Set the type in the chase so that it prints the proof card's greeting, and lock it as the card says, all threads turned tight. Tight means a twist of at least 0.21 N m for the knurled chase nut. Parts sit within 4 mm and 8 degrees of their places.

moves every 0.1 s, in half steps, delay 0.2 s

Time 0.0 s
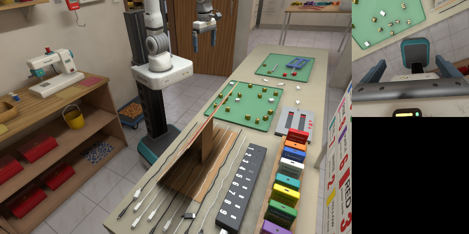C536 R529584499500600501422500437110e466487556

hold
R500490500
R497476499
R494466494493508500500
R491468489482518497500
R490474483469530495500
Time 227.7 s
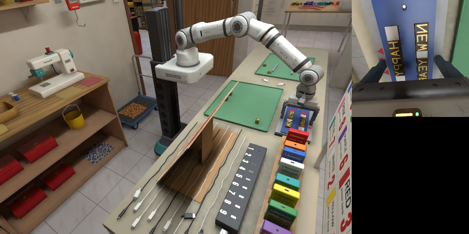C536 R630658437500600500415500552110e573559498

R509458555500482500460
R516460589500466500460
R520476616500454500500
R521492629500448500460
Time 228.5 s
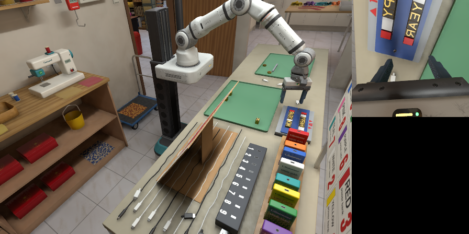C536 R635650467500600500401500514074e576536515

R522498631500446500500
R522500631500446500500
R522500631500446500500
R523500633501446502500
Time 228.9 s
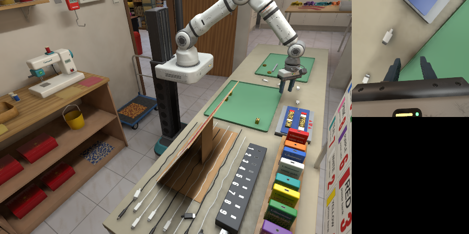C536 R639650494500600500403500475039e579528529

R523500633501444502500
R522500631502444499500
R522498631502446499500
R521498632500446500500
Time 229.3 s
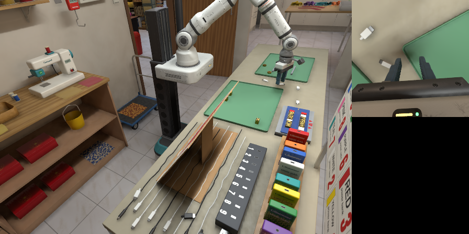C536 R643650521500600499420499440039e583524543

R522500634500446500500
R522502631500444500500
R522502631503444501500
R521508625501448502500
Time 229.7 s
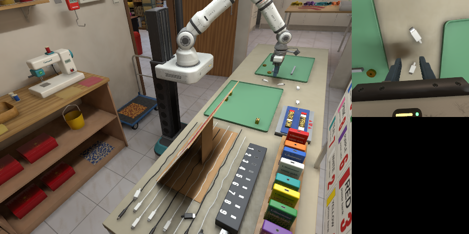C536 R647650548500600499450499414039e585522558

R518518613500454500500
R514526582502462499500
R507530547502474499500
R504524519502486499500
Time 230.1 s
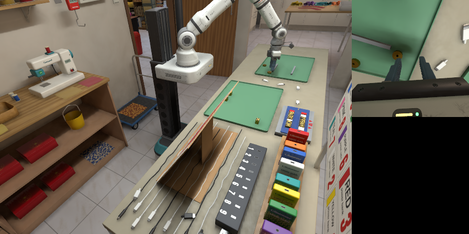C536 R651652573500600499484499401039e588525572

hold
hold
R500498500500500500500
hold
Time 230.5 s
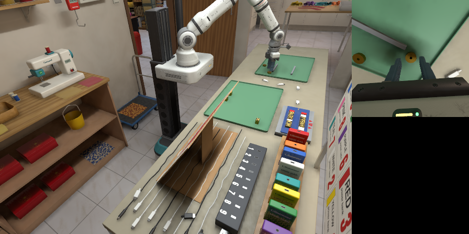C536 R652656580500600500497500400039e590528575

R500506500
R499516498
R499526498
R499528498
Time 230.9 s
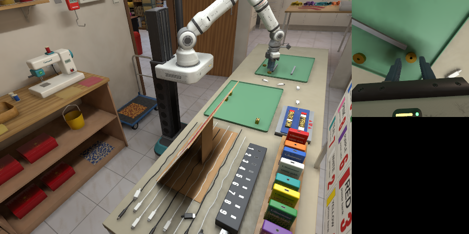C536 R652657580500600500498500400039e591528575

R500522500
hold
hold
hold
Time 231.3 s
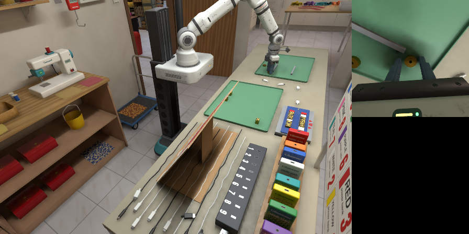C536 R652662579500600500497500400039e593531575

R498500501500500500478
hold
R500500500
hold
hold
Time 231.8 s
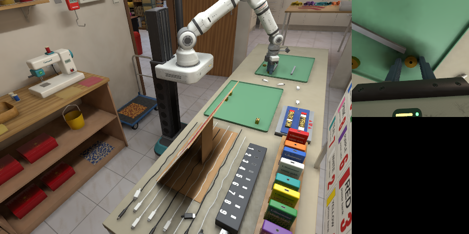C536 R652662580500600500497500400034e593532575

hold
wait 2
R499486498
R499468494500498500500
R497442472500482500500
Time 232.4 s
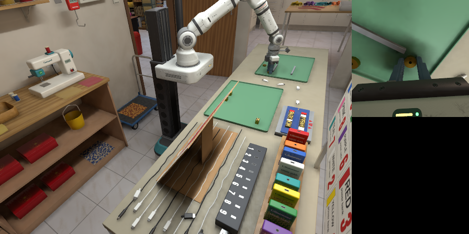C536 R652662580500600500497500400027e593532575

R493426446500464500500
R490438408498448501500
R488464382498438501500
R487486366498432501500
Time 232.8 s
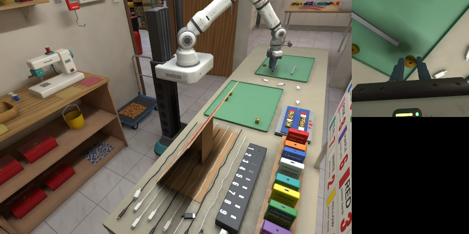C536 R652650572501600500514500401027e588525572

R485496362500430500500
R483498361498428501500
R485500362498430501500
R485500362498430501500
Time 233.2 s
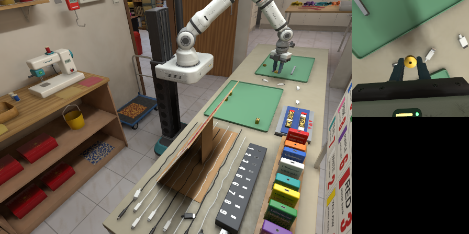C536 R649647545500600501559501419027e585522558

R485500362497430499500
R484498363497430499500
R484498363500430500500
R485500362500430500500
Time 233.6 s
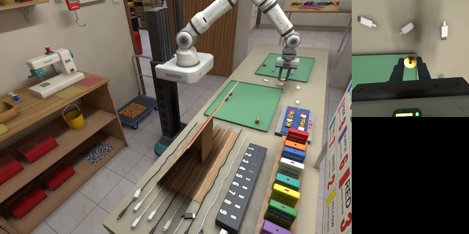C536 R646647517500600500590500457027e583524543

R485500362498430501500
R485500362497428499500
R485500365497430499500
R485502374500436500500
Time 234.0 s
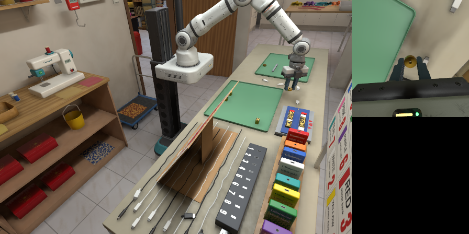C536 R644647488500600501600500505027e581531528

R487504389500442500500
R492506421498458501500
R495508452497474499500
R498506480499486498500
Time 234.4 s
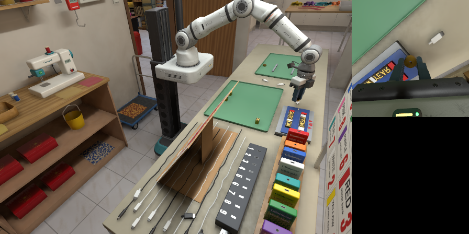C536 R641648464500600501588500547027e579541515

hold
R500498500500500500500
hold
hold
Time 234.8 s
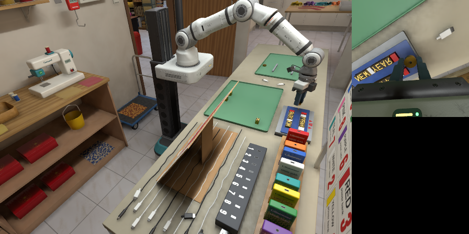C536 R641649459500600500584500555027e579544511

R501508495
R504518491
R506522490
R505520492
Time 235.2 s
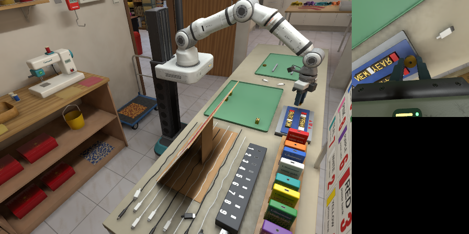C536 R641650459500600500584500554027e579545511

R502514496
R502512499
R500510500
R500508500
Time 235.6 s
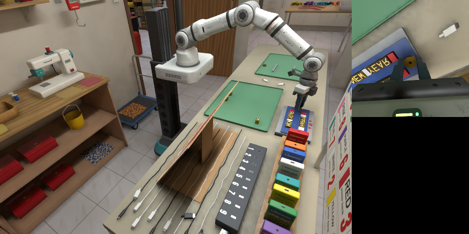C536 R642654458500600500584500554027e580549510

R498506501
R500504500500508500500
R498502501500548500500
R498502501500594500500
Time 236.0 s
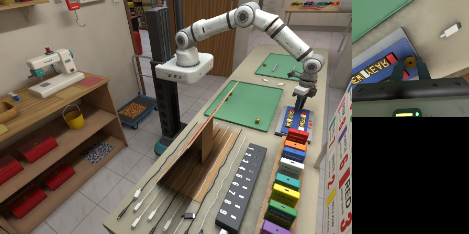C536 R642656457500600500584500554027e580550509

R498502501500618500500
R500500500500622500500
R499500498500624500500
R497500499500624500500
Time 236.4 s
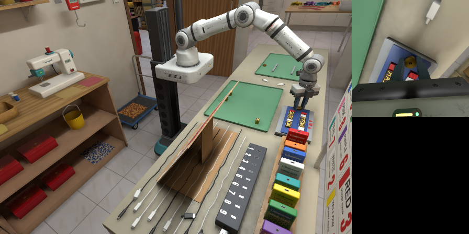C536 R642656458500600500600500492025e580550509

R497500499500624500500
R497500499500624500500
R497500499500624500500
R496500500500624500500
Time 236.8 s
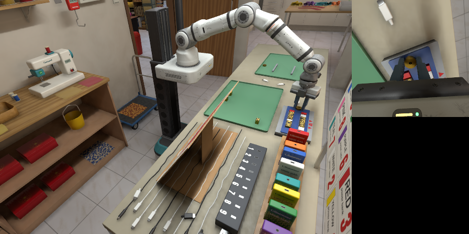C536 R643656458500600500558500418025e580551510

R497500502499624498500
R497500502499624498500
R497500502502624499500
R497500502502624499500
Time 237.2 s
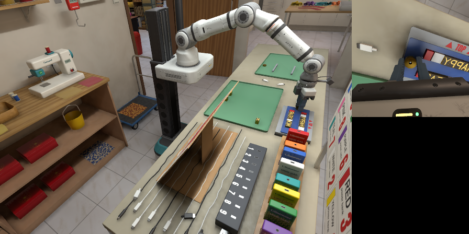C536 R643656457500600499474499403025e580551510

R498500504502624499500
R498500504502622499500
R498500504502622499500
R498500504502624499500
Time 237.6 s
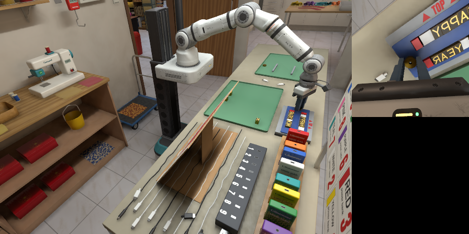C536 R642656457500600499409500458025e580550510

R499500505502624499500
R499500505501624497500
R499500505501624497500
R500500504501624497500
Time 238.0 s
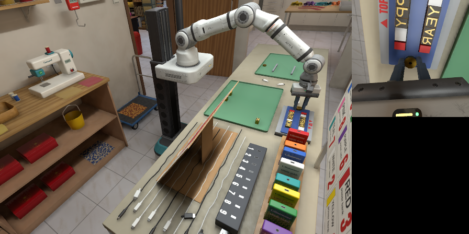C536 R642656457499600499410500543025e581551509

R500500504502624499500
R500500504502624499500
R500500504501624497500
R501500502501614497500
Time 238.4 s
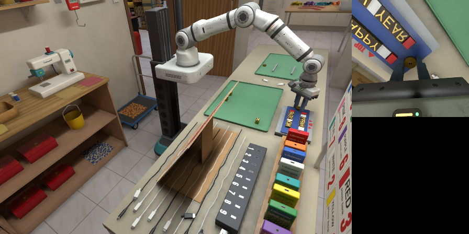C536 R642656457499600500475500597025e580551509

R501500502502574499500
R501500502500530500500
R501500502500506500500
hold
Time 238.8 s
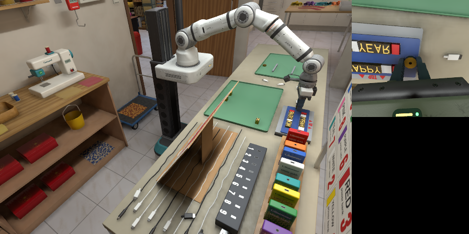C536 R642656457500600500539500592025e580551509

R501500502500500500510
R501500502500500500506
hold
hold
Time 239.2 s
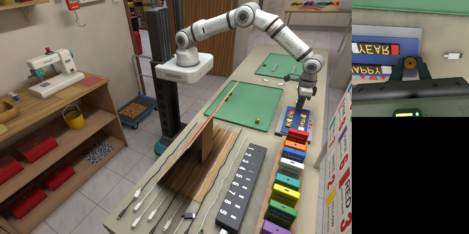C536 R642656458500600500540500591033e580551510

R500498500500492500500
R500500500500452500500
R500500500500410500500
R498500501500386500500
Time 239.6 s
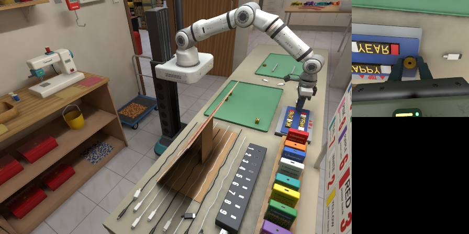C536 R642656458500600500536500593031e581551510

R498498501500382500500
R500498500500380500500
R499500498501380502500
R499500498501380502500
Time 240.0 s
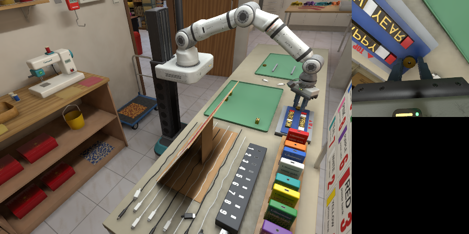C536 R642656458500600500459500591031e580550510

R500500500500382500500
R500500500500382500500
R498500501500380500500
R500500500498380501500
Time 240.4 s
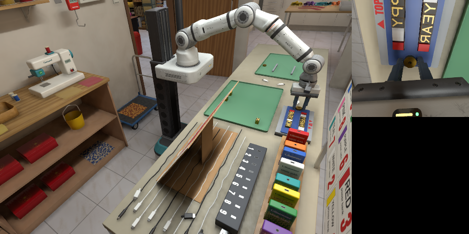C536 R642656458500600500404500529031e580551509

R500500500498382501500
R501498502500382500500
R498500501501380502500
R498500501500380500500
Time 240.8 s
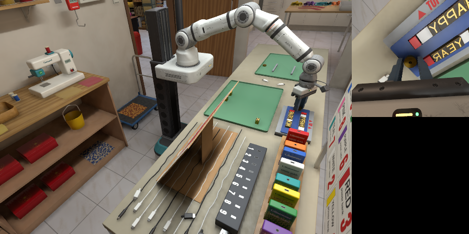C536 R642656458500600500415500448031e580551509

R500500500500380500500
R500498500498382501500
R500498500498382501500
R500500500500380500500
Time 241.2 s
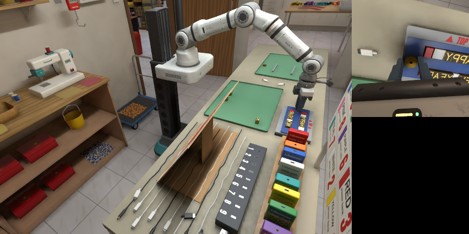C536 R642656458500600500483500402031e580551509

R500500500500380500500
R500500500500382500500
R500498500498382501500
R500500500498380501500
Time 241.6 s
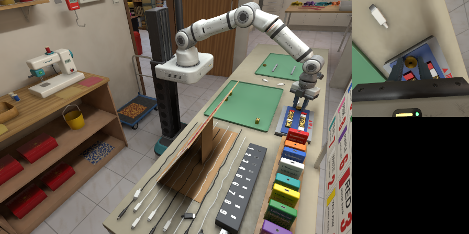C536 R642656458500600500562500422031e580551509

R498500501500380500500
R498500501500380500500
R500498500500388500486
R500500500498428501500
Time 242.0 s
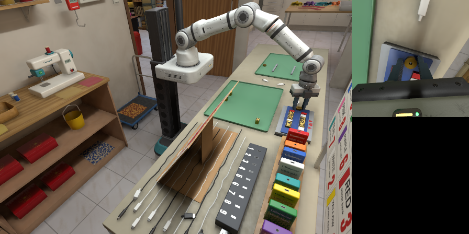C536 R642656458500600500600500495031e580551509

R500500500500472500500
R500500500500496500500
R500500500500508500500
R500500500500548500500
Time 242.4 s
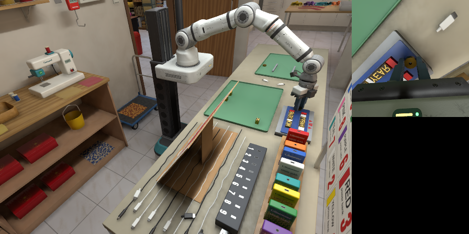C536 R642656458500600500593500537025e580551509

R500500500500590500500
R500500500500614500500
R498500501500618500500
R498500501500620500500
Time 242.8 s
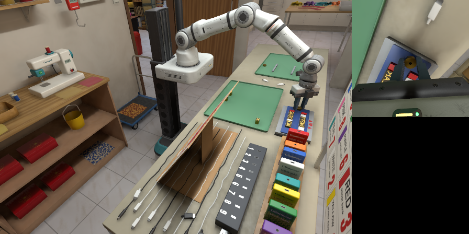C536 R642656458500600500600500496025e580551509

R498500501500620500500
R497500499499620498500
R497500502499618498500
R497500502502618499500
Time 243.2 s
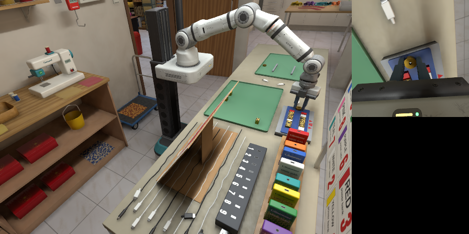C536 R643656458500600500563500422025e581551509

R497500502502620499500
R497500502500620500500
R497500502502620499500
R495500503502620499500
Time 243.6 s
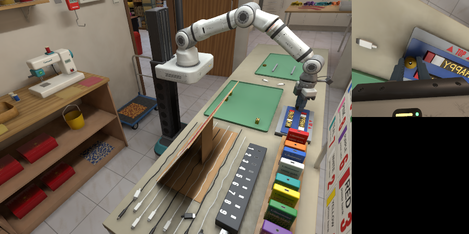C536 R643656457500600499484500401025e580551509

R496500505502620499500
R496500505503618501500
R498500504503618501500
R498500504502620499500
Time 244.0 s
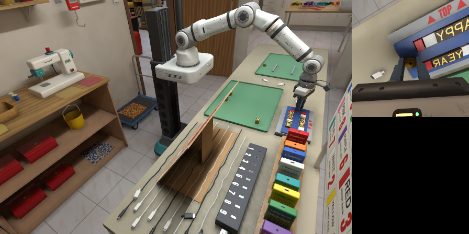C536 R642656457500600499415500447025e580550509

R499500505502620499500
R499500505502618499500
R499500505502618499500
R499500505501620497500
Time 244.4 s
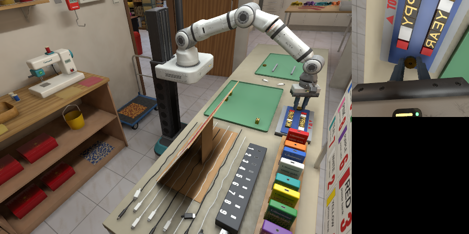C536 R642656457500600499404500528025e581551509

R500500504501620497500
R500500504501620497500
R500500504502618499500
R500500504502618499500
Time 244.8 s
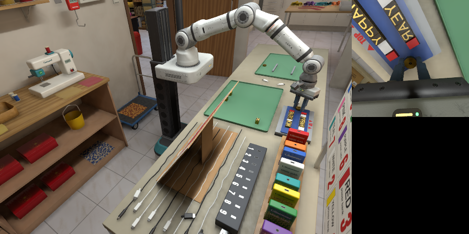C536 R642656457500600500458500591025e580551509

R501500502502612499500
R501500502502574499500
hold
hold
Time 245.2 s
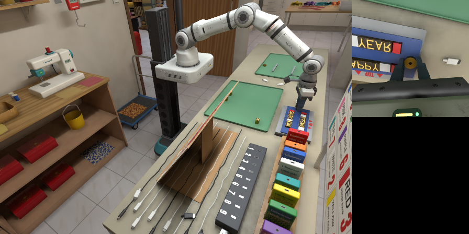C536 R642656457500600500535500594025e580551509

hold
R501500502500500500510
R501500502500500500506
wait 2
R500500500500474500500
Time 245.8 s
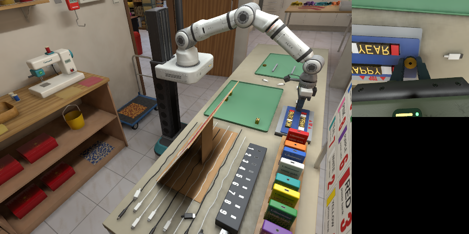C536 R642656458499600500540500592028e581551509

R498500501500430500500
R498500501500396500500
R500498500500382500500
R500498500500380500500
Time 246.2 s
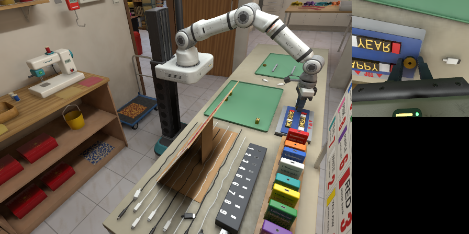C536 R642657458500600500520500598031e581551509

R500498500500380500500
R500498500500382500500
R499498498500382500500
R500500500500380500500
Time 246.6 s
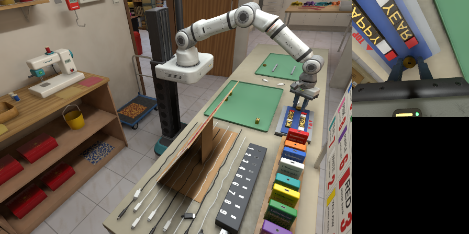C536 R642657458500600500440500580031e580551509

R500500500501380502500
R500500500499382503500
R500500500498382501500
R498500501500380500500
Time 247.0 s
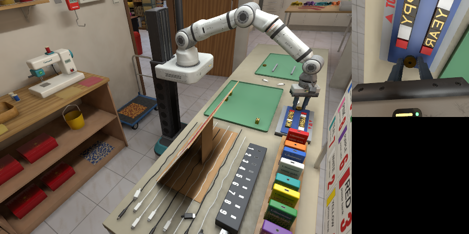C536 R642656458500600500400500508031e580551509

R498498501500380500500
R500498500500380500500
R500498500500382500500
R500500500498382501500
